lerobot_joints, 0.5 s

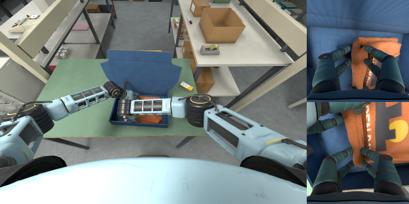R joints 56 -10 -100 66 -137 70 17, 402 136 39, 26 5 -96, -30 -94 -13, 14, tips 19 -17 131, 19 13 130, -19 15 131, -19 -15 131. L joints 48 40 -80 84 -115 44 -48, 514 129 39, 26 -36 -90, -7 -93 36, 31, tips 19 24 131, 19 -24 131, -19 -23 131, -19 23 131. Torso joints 815. Base. Head 0 60. Camera 121 2 698, 50 0 -87, 0 -100 0
{"right_j1.pos": 55.5, "right_j2.pos": -10.1, "right_j3.pos": -100.4, "right_j4.pos": 66.0, "right_j5.pos": -136.5, "right_j6.pos": 70.0, "right_j7.pos": 17.2, "right_grip.pos": 13, "right_thumb_x.pos": 18.5, "right_thumb_y.pos": -17.0, "right_thumb_z.pos": 131.0, "right_index_x.pos": 18.6, "right_index_y.pos": 13.4, "right_index_z.pos": 130.2, "right_middle_x.pos": -18.6, "right_middle_y.pos": 14.9, "right_middle_z.pos": 130.8, "right_ring_x.pos": -18.6, "right_ring_y.pos": -14.8, "right_ring_z.pos": 130.8, "left_j1.pos": 48.1, "left_j2.pos": 40.4, "left_j3.pos": -79.5, "left_j4.pos": 84.1, "left_j5.pos": -115.4, "left_j6.pos": 43.9, "left_j7.pos": -48.1, "left_grip.pos": 28, "left_thumb_x.pos": 18.7, "left_thumb_y.pos": 23.8, "left_thumb_z.pos": 130.9, "left_index_x.pos": 18.6, "left_index_y.pos": -23.8, "left_index_z.pos": 131.2, "left_middle_x.pos": -18.6, "left_middle_y.pos": -23.5, "left_middle_z.pos": 131.1, "left_ring_x.pos": -18.6, "left_ring_y.pos": 23.2, "left_ring_z.pos": 130.8, "t1.pos": 814.8, "forward.pos": 0.0, "left.pos": 0.0, "turn_left.pos": 0.0, "pan.pos": 0.0, "tilt.pos": 60.1}

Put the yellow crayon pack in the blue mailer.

{"right_j1.pos": 55.6, "right_j2.pos": -9.8, "right_j3.pos": -100.4, "right_j4.pos": 66.5, "right_j5.pos": -136.6, "right_j6.pos": 70.1, "right_j7.pos": 17.4, "right_grip.pos": 12, "right_thumb_x.pos": 18.5, "right_thumb_y.pos": -16.0, "right_thumb_z.pos": 130.9, "right_index_x.pos": 18.6, "right_index_y.pos": 13.8, "right_index_z.pos": 130.3, "right_middle_x.pos": -18.6, "right_middle_y.pos": 15.4, "right_middle_z.pos": 130.7, "right_ring_x.pos": -18.6, "right_ring_y.pos": -14.3, "right_ring_z.pos": 130.7, "left_j1.pos": 48.1, "left_j2.pos": 40.2, "left_j3.pos": -79.5, "left_j4.pos": 84.1, "left_j5.pos": -115.6, "left_j6.pos": 44.0, "left_j7.pos": -47.8, "left_grip.pos": 28, "left_thumb_x.pos": 18.7, "left_thumb_y.pos": 24.2, "left_thumb_z.pos": 131.7, "left_index_x.pos": 18.6, "left_index_y.pos": -24.8, "left_index_z.pos": 130.9, "left_middle_x.pos": -18.6, "left_middle_y.pos": -24.2, "left_middle_z.pos": 131.9, "left_ring_x.pos": -18.6, "left_ring_y.pos": 23.7, "left_ring_z.pos": 130.9, "t1.pos": 814.8, "forward.pos": 0.1, "left.pos": 0.0, "turn_left.pos": 0.0, "pan.pos": -0.1, "tilt.pos": 60.1}
